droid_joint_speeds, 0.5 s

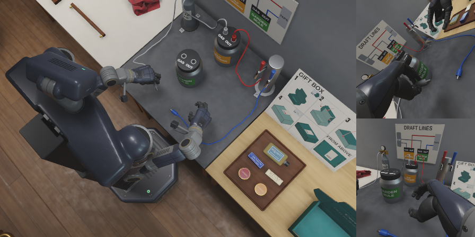R joints 10 -14 25 128 59 -81 -15, 370 -192 192, 21 57 -79, 97 -1 25, 31, tips 15 24 124, 24 69 125, 6 70 125, -10 40 66, -22 39 60. L joints 3 -23 -30 136 -5 -62 -17, 341 47 171, 31 -5 -95, -79 54 -29, 11, tips 15 -33 124, 25 -60 126, 6 -58 126, -10 -43 55, -22 -42 51. Torso joints 639. Base. Camera 89 -535 1556, 14 26 -96, 71 -70 -8

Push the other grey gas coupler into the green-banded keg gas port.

[0.00, 0.00, 0.00, 0.00, 0.00, 0.00, 0.00, 0.68, 0.000, 0.000, 0.000, 0.000, 0.000, 0.000, 0.000, 0.000, 0.000, 0.000, 0.000, 0.000, 0.000, 0.000, 0.000, -0.12, 0.90, -0.15, 0.06, 0.03, -0.64, -0.39, 1.00, 0.000, 0.000, 0.000, 0.000, 0.000, 0.000, 0.000, 0.000, 0.000, 0.000, 0.000, 0.000, 0.000, 0.000, 0.000, 0.000, 0.000, 0.000, 0.000]
